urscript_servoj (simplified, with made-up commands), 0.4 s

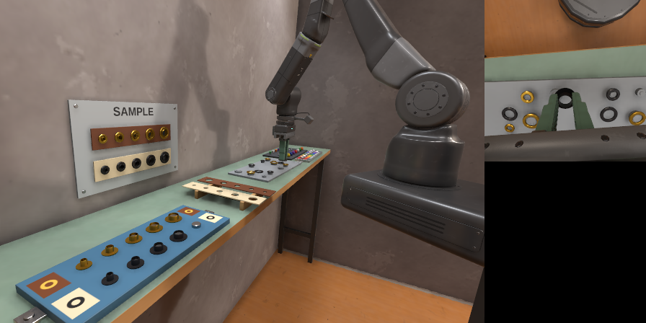R joints -12 46 99 -1 35 -19, 509 30 63, 0 -1 -100, -53 85 -1, 20. Torso joints 494. Base. Camera -217 654 244, 83 -51 -22, -51 -86 5
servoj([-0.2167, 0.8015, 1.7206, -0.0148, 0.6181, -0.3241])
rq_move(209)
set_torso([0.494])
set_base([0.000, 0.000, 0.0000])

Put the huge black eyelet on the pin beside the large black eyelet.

servoj([-0.4866, 0.7528, 1.8493, -0.0047, 0.5411, -0.0630])
rq_move(255)
set_base([0.000, 0.000, 0.0001])
